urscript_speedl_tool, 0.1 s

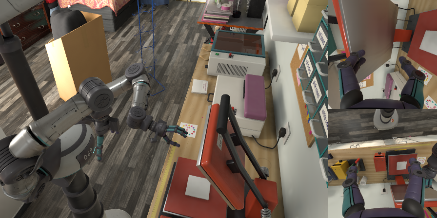R -152 513 432, 0 100 0, 26 0 97, 83, tips 0 -50 96, 8 49 97, -8 49 97. L 60 638 555, 90 31 -31, -30 95 10, 57, tips 0 34 96, 8 -34 97, -8 -34 96. Camera 1817, 0 67 75, 100 0 0

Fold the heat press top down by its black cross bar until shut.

speedl(in_tool([0.000, 0.000, 0.000, 0.00, 0.00, 0.00]), a=5) # right
rq_move(0) # right
set_thumb([0.000, 0.000, 0.000]) # right
set_index([0.000, 0.000, 0.000]) # right
set_middle([0.000, 0.000, 0.000]) # right
speedl(in_tool([-0.008, -0.241, -0.012, 0.28, 0.08, -0.01]), a=5) # left
rq_move(79) # left
set_thumb([0.000, 0.000, 0.000]) # left
set_index([0.000, 0.000, 0.000]) # left
set_middle([0.000, 0.000, 0.000]) # left
